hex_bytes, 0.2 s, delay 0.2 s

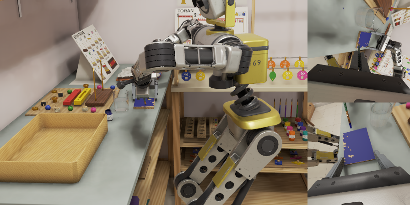R -63 574 1851, -3 67 -74, -100 0 3, 89. L -57 492 1639, 0 64 77, 2 -77 64, 5. Base. Camera 591, -1 31 95, 100 4 0

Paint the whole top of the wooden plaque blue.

8008008008008008004887F186D884800800800FFF800800800
